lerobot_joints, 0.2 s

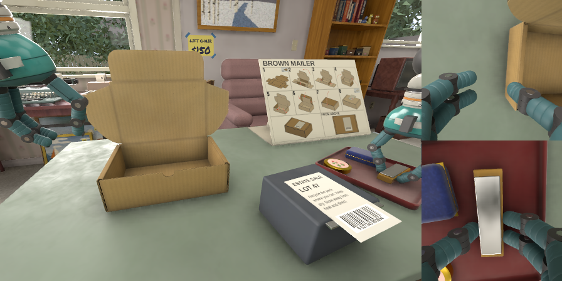R joints 68 95 -77 92 -82 61 -1, 426 -518 25, -1 -1 -100, -97 -23 2, 23, tips 0 -21 146, 12 19 147, -12 19 147. L joints 96 63 -74 100 -92 71 -31, 548 153 140, 18 -17 -97, -2 -99 16, 32, tips 0 25 145, 12 -24 146, -12 -24 147. Torso joints 436. Base. Camera 193 -24 249, 89 -24 -39, -26 -97 0
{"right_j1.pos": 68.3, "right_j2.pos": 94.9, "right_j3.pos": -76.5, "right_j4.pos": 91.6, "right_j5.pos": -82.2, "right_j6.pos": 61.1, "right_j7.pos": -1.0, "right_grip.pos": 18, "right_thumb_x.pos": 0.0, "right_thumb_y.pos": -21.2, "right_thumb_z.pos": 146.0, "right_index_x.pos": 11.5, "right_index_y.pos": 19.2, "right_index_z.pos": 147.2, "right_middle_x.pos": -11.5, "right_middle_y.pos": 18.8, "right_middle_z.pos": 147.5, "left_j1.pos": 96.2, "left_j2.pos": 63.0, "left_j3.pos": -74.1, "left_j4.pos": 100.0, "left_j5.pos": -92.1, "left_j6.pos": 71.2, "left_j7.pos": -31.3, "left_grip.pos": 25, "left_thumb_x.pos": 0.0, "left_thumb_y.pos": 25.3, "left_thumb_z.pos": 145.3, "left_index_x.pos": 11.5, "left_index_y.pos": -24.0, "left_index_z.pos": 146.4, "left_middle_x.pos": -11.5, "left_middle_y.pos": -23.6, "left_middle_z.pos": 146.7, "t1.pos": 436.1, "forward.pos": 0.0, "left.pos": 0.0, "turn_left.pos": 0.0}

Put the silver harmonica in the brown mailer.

{"right_j1.pos": 68.3, "right_j2.pos": 94.9, "right_j3.pos": -76.5, "right_j4.pos": 91.6, "right_j5.pos": -82.2, "right_j6.pos": 61.0, "right_j7.pos": -1.1, "right_grip.pos": 6, "right_thumb_x.pos": 0.0, "right_thumb_y.pos": -10.4, "right_thumb_z.pos": 142.0, "right_index_x.pos": 11.5, "right_index_y.pos": 11.6, "right_index_z.pos": 144.2, "right_middle_x.pos": -11.5, "right_middle_y.pos": 10.4, "right_middle_z.pos": 143.9, "left_j1.pos": 96.2, "left_j2.pos": 63.0, "left_j3.pos": -74.1, "left_j4.pos": 99.9, "left_j5.pos": -92.1, "left_j6.pos": 71.2, "left_j7.pos": -31.3, "left_grip.pos": 25, "left_thumb_x.pos": 0.0, "left_thumb_y.pos": 25.3, "left_thumb_z.pos": 146.0, "left_index_x.pos": 11.5, "left_index_y.pos": -23.5, "left_index_z.pos": 146.1, "left_middle_x.pos": -11.5, "left_middle_y.pos": -24.0, "left_middle_z.pos": 146.8, "t1.pos": 436.1, "forward.pos": 0.0, "left.pos": 0.0, "turn_left.pos": 0.0}
